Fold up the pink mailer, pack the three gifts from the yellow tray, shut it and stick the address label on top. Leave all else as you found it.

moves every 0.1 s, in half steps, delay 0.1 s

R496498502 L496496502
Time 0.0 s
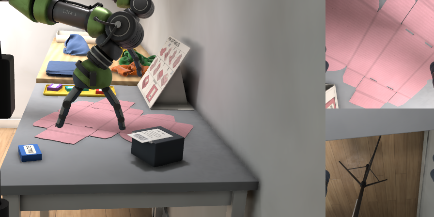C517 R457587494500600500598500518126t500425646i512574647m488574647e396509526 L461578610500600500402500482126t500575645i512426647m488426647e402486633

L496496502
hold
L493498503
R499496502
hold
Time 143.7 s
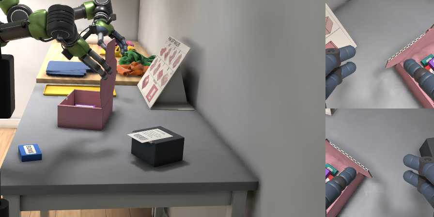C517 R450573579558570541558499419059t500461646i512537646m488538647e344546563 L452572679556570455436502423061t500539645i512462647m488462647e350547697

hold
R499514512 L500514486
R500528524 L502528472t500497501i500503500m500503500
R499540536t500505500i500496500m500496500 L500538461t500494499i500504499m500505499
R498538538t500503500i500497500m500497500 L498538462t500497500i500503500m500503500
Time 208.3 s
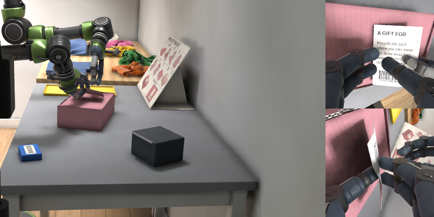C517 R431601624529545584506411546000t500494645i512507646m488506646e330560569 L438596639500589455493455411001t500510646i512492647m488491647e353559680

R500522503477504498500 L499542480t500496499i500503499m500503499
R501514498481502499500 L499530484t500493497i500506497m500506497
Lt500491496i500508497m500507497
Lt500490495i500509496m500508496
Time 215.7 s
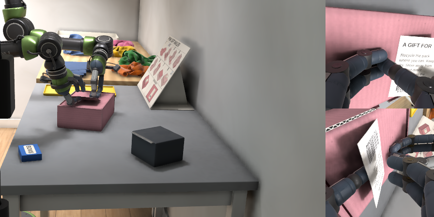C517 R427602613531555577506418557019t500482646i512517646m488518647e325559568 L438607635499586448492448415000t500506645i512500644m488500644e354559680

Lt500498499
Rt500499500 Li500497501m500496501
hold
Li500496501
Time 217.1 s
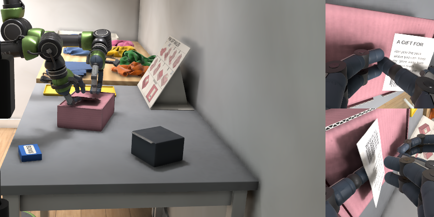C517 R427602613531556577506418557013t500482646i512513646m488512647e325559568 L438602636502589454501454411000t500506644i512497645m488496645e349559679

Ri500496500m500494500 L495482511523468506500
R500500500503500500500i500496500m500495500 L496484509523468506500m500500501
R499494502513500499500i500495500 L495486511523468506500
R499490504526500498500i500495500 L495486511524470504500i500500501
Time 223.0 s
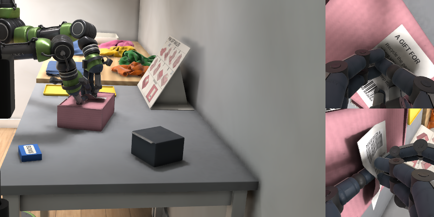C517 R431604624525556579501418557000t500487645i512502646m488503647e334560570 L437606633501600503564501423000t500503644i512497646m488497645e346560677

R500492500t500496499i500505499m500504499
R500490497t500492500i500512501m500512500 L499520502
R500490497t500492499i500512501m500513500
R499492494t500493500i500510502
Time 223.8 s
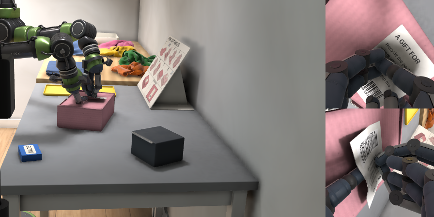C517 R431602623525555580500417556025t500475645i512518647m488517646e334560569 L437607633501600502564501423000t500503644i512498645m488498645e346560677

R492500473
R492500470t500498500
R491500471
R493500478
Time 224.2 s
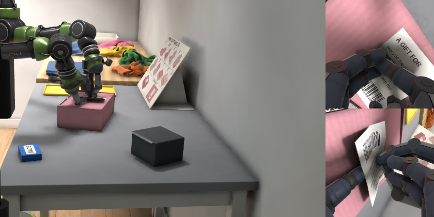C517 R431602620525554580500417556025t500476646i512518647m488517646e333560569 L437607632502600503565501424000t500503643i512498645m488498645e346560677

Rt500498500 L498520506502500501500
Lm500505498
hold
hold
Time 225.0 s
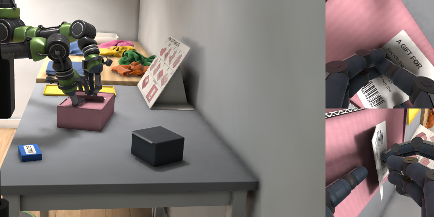C517 R429602615525555580501418557026t500475645i512518647m488517646e331560569 L437607632502600503565501424000t500503643i512498645m488498645e346560677

R495496477t500501500
R498498489t500504500
Rt500506500
hold
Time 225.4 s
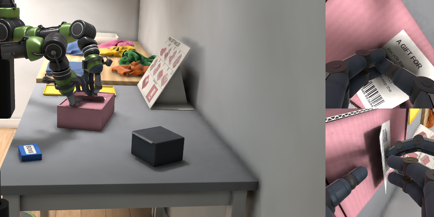C517 R428602612525555580501418557023t500478645i512518647m488517646e329560569 L437607632502600503565501424000t500503643i512498645m488498645e346560677

L497520508
hold
hold
hold
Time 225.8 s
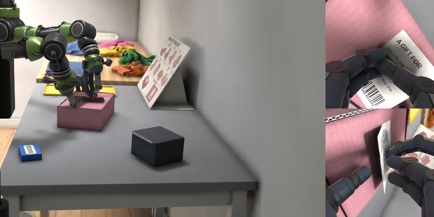C517 R428602612525555580501418557020t500480645i512518647m488517646e329560569 L437607632502600503565501424000t500503643i512498645m488498645e346560677

R505500503
hold
hold
hold
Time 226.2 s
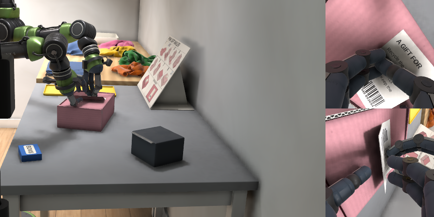C517 R429602613525555580501418557020t500480645i512518647m488517646e330560569 L437607632502600503565501424000t500503643i512498645m488498645e346560677

hold
R500492500491510509500t500505500i500494500m500496501
R500484500483520517500
R499476504476528524500t500505500m500496500
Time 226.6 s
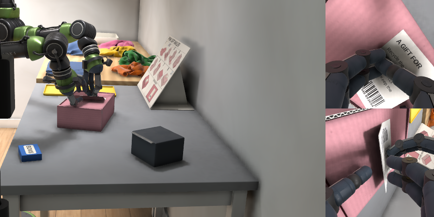C517 R429601612526559577506420559014t500484645i512514647m488515647e331560569 L437607632502600503565501424000t500503643i512498645m488498645e346560677

R501476513474530526500t500505500i500494500m500494500
R503480534479526522500t500505500i500494500m500494500
R505488555486520517500t500505500i500494500m500494500
R507504563489512512500t500505500i500494500m500494500
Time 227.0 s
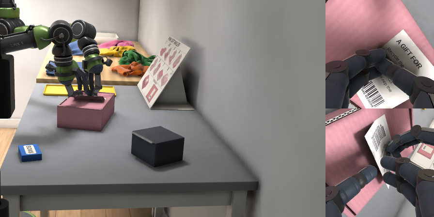C517 R429598616529571564526430566002t500489645i512508647m488509647e336560570 L437607632502600503565501424000t500503643i512498645m488498645e346560677

R507518559494508508500t500505500m500495500
R507532539497504505500t500502499i500497499m500498499
R505540523t500506498i500495498m500495498
R503542510t500508496i500493497m500493497
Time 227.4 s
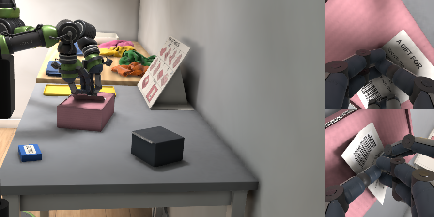C517 R430602624528574561531433567000t500494645i512504647m488505646e340559572 L437607632502600502565501424000t500503643i512498645m488498645e346560677

R502538504t500510495i500492496m500491496
R502526501t500503499i500497499m500497499
Rt500501500i500499499m500499500
hold
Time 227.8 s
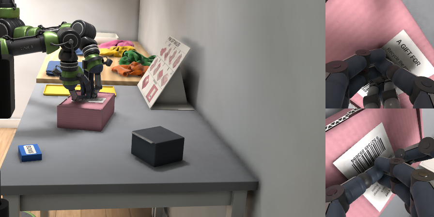C517 R430606624528574561531433567000t500495644i512503646m488503646e340559572 L437607632502600502565501424000t500503643i512498645m488498645e346560677

Rt500502499i500497499m500497499
Rt500506497i500494497m500494497
Rt500508496i500492496m500492496
R499504502
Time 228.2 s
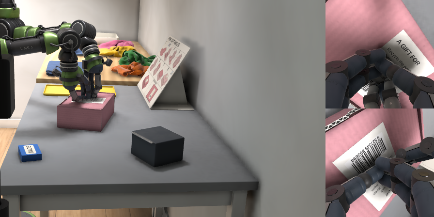C517 R430607624528574561531433567000t500496644i512503646m488503646e340559572 L437607632502600502565501424000t500503643i512498645m488498645e346560677

R500508503t500502500i500497499m500497499
R496510502t500500501i500499500m500499500
R487510501t500499501i500499500m500499500
R477510501t500501499i500496498m500496498
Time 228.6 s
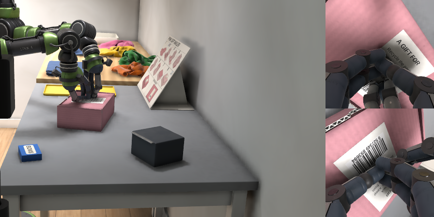C517 R430607624529574561531433567000t500498644i512504647m488505647e339559572 L437607632502600503565501424000t500503643i512498645m488498645e346559677

R469510503t500503498i500494497m500494497
R467510501t500503498i500493497m500493497
R464508502t500504498i500492497m500492497
R470508501
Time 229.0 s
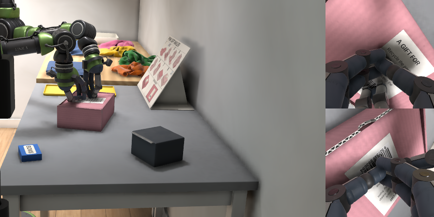C517 R425608624529574561531433567000t500499642i512504646m488504646e335560570 L437607632502600502565501424000t500503643i512498645m488498645e346560677

Rt500503498
Ri500493497m500493497
Rm500494497
Rt500498501i500496498m500497498
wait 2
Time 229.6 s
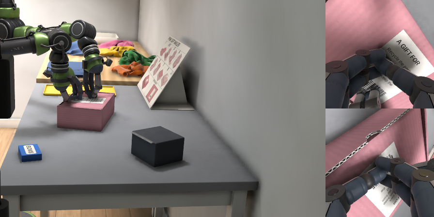C517 R423608624529574561531433567000t500499642i512504646m488505646e333560569 L437607632502600502565501424000t500503643i512498645m488498645e346560677

R497508500t500500501m500495498 L499516504
R497510500t500501500i500495498m500494498 L502512501
Rt500502500i500493497m500493497 L509510501
Rt500502500m500492497 L519508501
R498508503t500498501i500494498m500495498 L530508499
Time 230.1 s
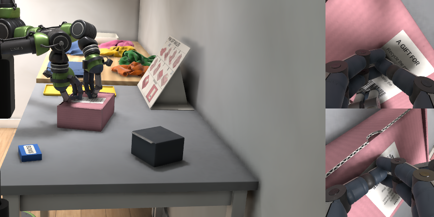C517 R423608624529574561530433567000t500500642i512504646m488505646e333560569 L438607632501600503565501424000t500503643i512498645m488498645e347559677

L536508498
L533508494
L529510491
L518510481
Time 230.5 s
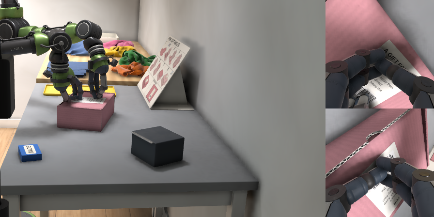C517 R423608624529574561531433567000t500500642i512504647m488505646e333560569 L443606631501600503565502424000t500503643i512498645m488498645e352559675

L510510475
hold
L499510487
hold
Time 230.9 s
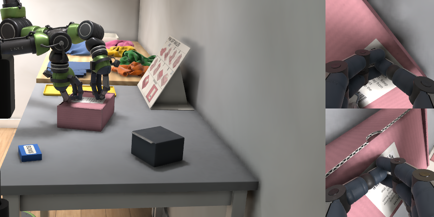C517 R423608624529574561531433567000t500500642i512504647m488505646e333560569 L445606628502600504565502424000t500502643i512498645m488497645e354559674

hold
hold
R497508493 L497510483
R497506483 L495510469
R495506472 L489510456
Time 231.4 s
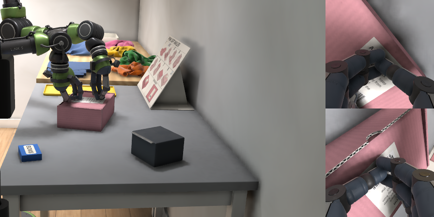C517 R423608623528574561530433567000t500500642i512505647m488505646e333560569 L445606626502600503565502424000t500502644i512498645m488498645e354558673

R495504465 L482510456
R495504462 L473510466
R493504461i500495498 L463512479
R495504462t500499501m500494498 L458512497
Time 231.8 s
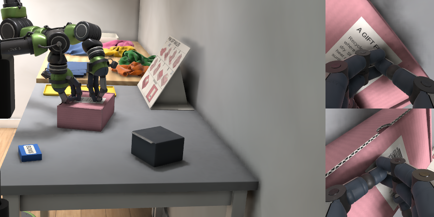C517 R422608618528574561531433567000t500500642i512504647m488505646e330560568 L442606621502600503565501424000t500503644i512498645m488498645e354558672

R495504465t500500501i500494498 L455512512
R496504475t500499501m500495498 L456512531
Rt500499501i500495498 L459512544
Rt500498501i500496498 L462512554
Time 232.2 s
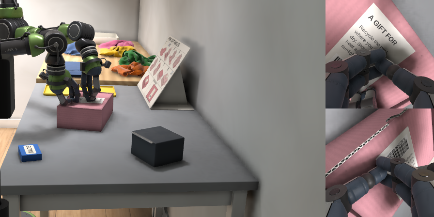C517 R422608614528574561531433567000t500500643i512504647m488505647e329560568 L436607623502600503565501424000t500503644i512498645m488498645e348559676

L459512554
Rt500499500m500495498 L457512548
Ri500494497m500494498 L452512540
Rt500501500 L454514534
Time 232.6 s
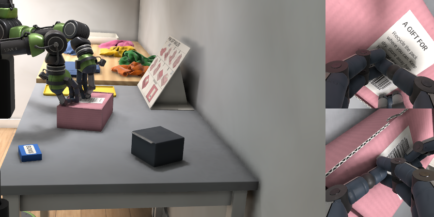C517 R422608614528574561531433568000t500500643i512505647m488505647e329560568 L430607631502600503565501424000t500503644i512498645m488498645e340560680

Rt500496502i500497499m500497499 L459514534
Ri500498499 L470512540
Rt500495502i500498499m500498499 L479512544
Rt500496501i500497498m500497498 L488512548
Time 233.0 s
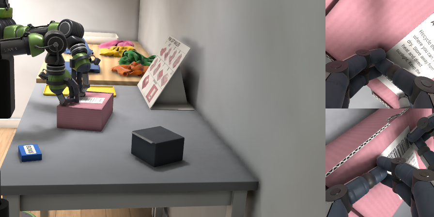C517 R422608614528574561531433568000t500500643i512505647m488505647e329560568 L425607637502600503565501424000t500503644i512498646m488498645e334559683

Rt500499500i500495498m500495498 L495510545
Rt500500499i500494497m500493497 L497510535
Rt500497501i500497499m500496499
Rt500495501i500498499m500498499
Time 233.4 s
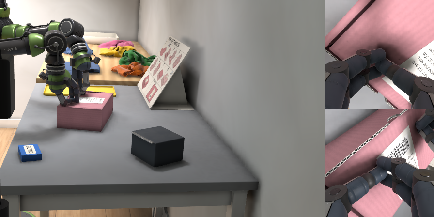C517 R422608614528574561531433568000t500500643i512505647m488505647e329560568 L424607642502600503564501424000t500503644i512499645m488498645e331559683

hold
Rm500498499
hold
R497496493 L498496506
R496482488 L499474509
R497466483t500493502i500502500m500501500 L498450516501504498500t500496498i500502499m500502499
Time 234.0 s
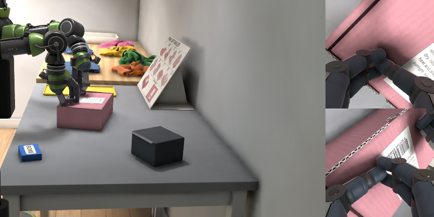C517 R422608613528575560531434568000t500498643i512505647m488505647e329560568 L424607643501600503564502424000t500503644i512498645m488498645e331559683

R498454479504500498500t500481503i500516502m500515502 L499430526502510494500t500512501i500487501m500487501
R496448475505500496500t500468503i500528502m500527502 L496430541505520489500t500528502i500475502m500474502
R493448468508500496500t500469501i500531500m500530500 L492438556506528485500t500533502i500470502m500468502
R494448459511500495500t500479500m500523499 L490446566508534481500t500526500i500474500m500474500
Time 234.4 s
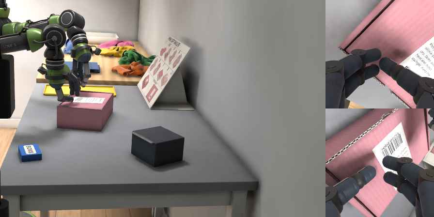C517 R422601610529573562531432567030t500475646i512522648m488521649e327560568 L424597647505600504559500419020t500520646i512483647m488483647e329559683

R494448447517500493500t500490499 L491450572507536480500i500484499
R492448438521500491500m500505499 L493452573508538479500
R492448431522500489500 L494452571508538479500t500502500m500497500
R492446431522500489500t500501500i500500499 L493452573508538479500
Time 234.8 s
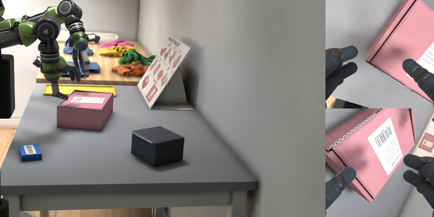C517 R421592601531566569528425559061t500460645i512539647m488538647e323559569 L424588659518598506541498409059t500539645i512463647m488463646e323558681

R492448431522500489500t500501500 L493452573508536479500
R492448431524500487500 L493454573509536480500
R492448431524500487500 L494454574509538480500
R493456441520500489500 L495462560507532483500
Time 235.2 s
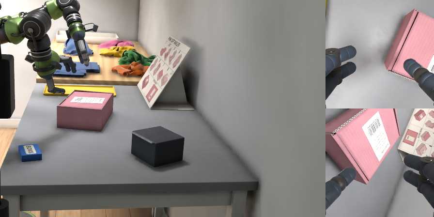C517 R420583590535554577522416549060t500461645i512538646m488538647e323559572 L423580671531595505521498402060t500540645i512462647m488462647e321558677

L497474539
hold
hold
L497500500
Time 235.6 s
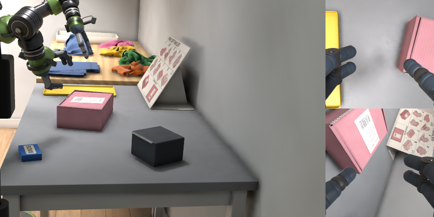C517 R420578584537547580519412543060t500461645i512538646m488538647e324559573 L423576678538593503509499400060t500539645i512462647m488462647e323558676

hold
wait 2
R497498498
hold
R496498499
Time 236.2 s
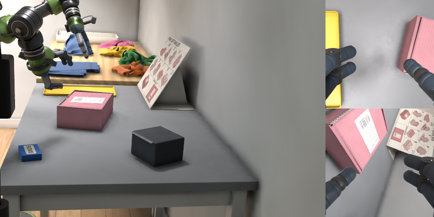C517 R420578583537547580519412543060t500461645i512538646m488538647e324559573 L422576678537593503509500400060t500540645i512462647m488462647e323558676

hold
hold
hold
hold
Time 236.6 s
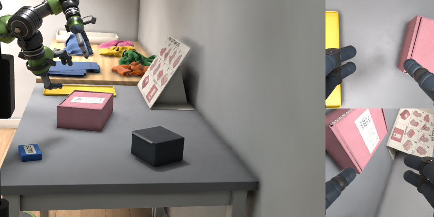C517 R419578584537547580519412543060t500461645i512538646m488538647e323559573 L422576678537593503509500400060t500540645i512462647m488462647e323558676

hold
hold
hold
hold
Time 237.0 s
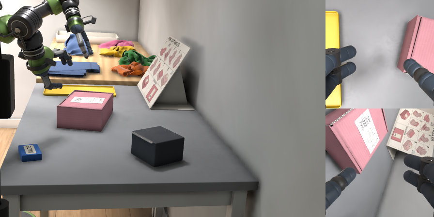C517 R419578584537547580519412543060t500461645i512538646m488538647e323559573 L422576678537593503509500400060t500540645i512462647m488462647e323558676

done
